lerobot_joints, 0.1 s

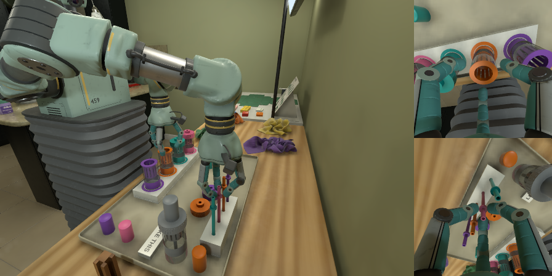R joints 106 19 -126 63 -85 84 10, 627 -189 145, 0 0 -100, -100 1 0, 17, tips 0 -16 146, 14 8 147, -14 8 146. L joints 80 10 -80 116 -141 128 -13, 368 -17 137, 0 1 -100, 31 -95 -1, 64, tips 0 40 146, 35 -20 147, -35 -20 147. Torso joints 405. Base. Camera 739 -537 431, -35 85 -39, 93 37 -2
{"right_j1.pos": 106.2, "right_j2.pos": 19.4, "right_j3.pos": -126.4, "right_j4.pos": 63.1, "right_j5.pos": -85.5, "right_j6.pos": 84.2, "right_j7.pos": 10.2, "right_grip.pos": 12, "right_thumb_x.pos": 0.0, "right_thumb_y.pos": -16.5, "right_thumb_z.pos": 146.2, "right_index_x.pos": 14.4, "right_index_y.pos": 8.4, "right_index_z.pos": 146.6, "right_middle_x.pos": -13.7, "right_middle_y.pos": 7.9, "right_middle_z.pos": 146.4, "left_j1.pos": 80.2, "left_j2.pos": 10.5, "left_j3.pos": -79.9, "left_j4.pos": 116.1, "left_j5.pos": -140.8, "left_j6.pos": 127.6, "left_j7.pos": -12.9, "left_grip.pos": 45, "left_thumb_x.pos": 0.0, "left_thumb_y.pos": 39.6, "left_thumb_z.pos": 146.5, "left_index_x.pos": 34.5, "left_index_y.pos": -19.9, "left_index_z.pos": 146.7, "left_middle_x.pos": -34.7, "left_middle_y.pos": -20.1, "left_middle_z.pos": 147.0, "t1.pos": 404.7, "forward.pos": 0.0, "left.pos": 0.0, "turn_left.pos": 0.0}

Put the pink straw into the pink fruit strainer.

{"right_j1.pos": 106.2, "right_j2.pos": 19.3, "right_j3.pos": -126.4, "right_j4.pos": 63.0, "right_j5.pos": -85.5, "right_j6.pos": 84.2, "right_j7.pos": 10.1, "right_grip.pos": 6, "right_thumb_x.pos": 0.0, "right_thumb_y.pos": -12.6, "right_thumb_z.pos": 146.2, "right_index_x.pos": 10.5, "right_index_y.pos": 5.4, "right_index_z.pos": 146.6, "right_middle_x.pos": -9.8, "right_middle_y.pos": 5.9, "right_middle_z.pos": 146.4, "left_j1.pos": 83.1, "left_j2.pos": 17.1, "left_j3.pos": -77.6, "left_j4.pos": 116.7, "left_j5.pos": -137.6, "left_j6.pos": 128.6, "left_j7.pos": -19.0, "left_grip.pos": 45, "left_thumb_x.pos": 0.0, "left_thumb_y.pos": 40.2, "left_thumb_z.pos": 146.3, "left_index_x.pos": 34.9, "left_index_y.pos": -19.8, "left_index_z.pos": 146.7, "left_middle_x.pos": -34.3, "left_middle_y.pos": -20.0, "left_middle_z.pos": 147.0, "t1.pos": 404.1, "forward.pos": -0.2, "left.pos": 0.1, "turn_left.pos": 0.0}
